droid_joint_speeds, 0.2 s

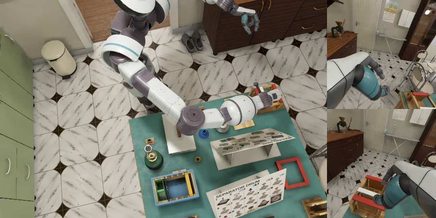R joints 96 29 -106 74 106 -30 12, 822 11 204, -16 33 -93, 86 51 3, 13, tips 30 36 154, 24 95 153, 8 43 95. L joints 14 70 -6 130 34 -61 107, 621 372 340, 50 -48 -71, -71 -70 -2, 6, tips 29 -36 154, 30 -81 155, 7 -43 95. Torso joints 558. Base. Camera 538 -828 1661, -19 35 -92, 94 33 -7

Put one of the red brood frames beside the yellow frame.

[-0.27, -0.55, 0.34, -0.99, 0.35, -0.34, -0.68, 0.89, 0.000, 0.000, 0.000, 0.000, 0.000, 0.000, 0.000, 0.000, 0.000, 0.00, 0.00, 0.00, 0.00, 0.00, 0.00, 0.00, 0.95, 0.000, 0.000, 0.000, 0.000, 0.000, 0.000, 0.000, 0.000, 0.000, 0.001, 0.000, 0.000, 0.00]
